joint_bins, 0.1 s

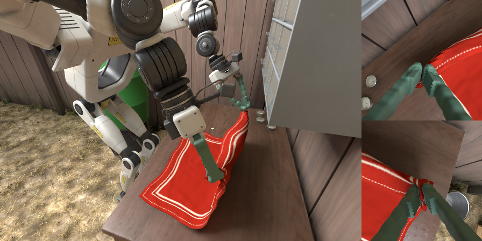R joints -23 139 37 91 -43 5 102, 741 -423 164, 46 0 -89, 55 -79 28, 2. L joints 136 -6 -106 74 -63 -20 -53, 739 -85 170, 63 -13 -76, -56 -76 -33, 1. Torso joints 382. Camera 812 -693 463, -41 75 -51, 89 46 -3

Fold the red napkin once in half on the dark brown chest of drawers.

129 128 128 129 128 128 128 0 130 129 130 133 125 127 132 11 128
